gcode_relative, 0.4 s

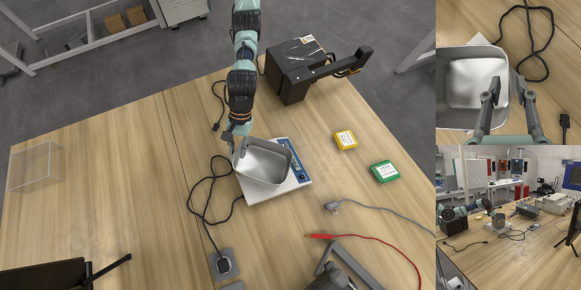R 637 -299 138, 43 -27 -86, -64 -76 -9, 28. Base. Camera 870 -353 766, -41 0 -91, 31 94 -14

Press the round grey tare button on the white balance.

G91 G1 X-11.5 Y17.2 Z60.1 A-0.1 B0.9 C1.6 S0.0
